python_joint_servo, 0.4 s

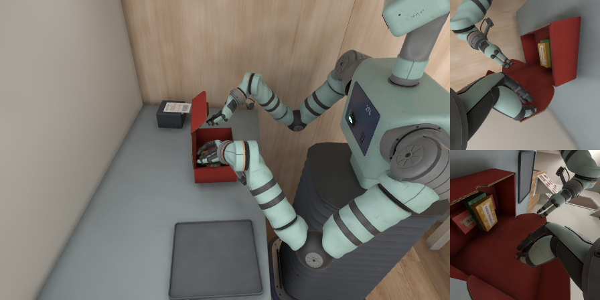R joints 25 15 -1 120 66 -91 -53, 526 -156 163, 82 -6 -57, 7 100 0, 5, tips 12 30 104, 18 46 106, 4 49 105. L joints 35 17 -20 111 59 -78 -47, 538 37 162, 82 -6 -57, 7 100 0, 11, tips 13 -23 104, 18 -43 105, 4 -50 105. Torso joints 290. Base. Camera 440 638 720, 3 -75 -66, -100 -6 2
right.servo_j([0.433, 0.258, -0.011, 2.088, 1.160, -1.585, -0.926])
right.gripper.move(0.005)
right.move_thumb(0.012, 0.030, 0.104)
right.move_index(0.018, 0.046, 0.106)
right.move_middle(0.004, 0.049, 0.105)
left.servo_j([0.618, 0.294, -0.345, 1.936, 1.035, -1.367, -0.828])
left.gripper.move(0.011)
left.move_thumb(0.013, -0.023, 0.104)
left.move_index(0.018, -0.043, 0.105)
left.move_middle(0.004, -0.050, 0.105)
torso.move(0.290)
base.move(0.000, 0.000, 0.000)

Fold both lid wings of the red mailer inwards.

right.servo_j([0.392, 0.309, 0.021, 2.130, 1.237, -1.600, -0.929])
right.gripper.move(0.024)
right.move_thumb(0.013, 0.020, 0.105)
right.move_index(0.018, 0.059, 0.105)
right.move_middle(0.004, 0.059, 0.105)
left.servo_j([0.591, 0.299, -0.345, 1.976, 1.043, -1.367, -0.811])
left.gripper.move(0.041)
left.move_thumb(0.013, -0.010, 0.104)
left.move_index(0.018, -0.069, 0.105)
left.move_middle(0.004, -0.068, 0.105)
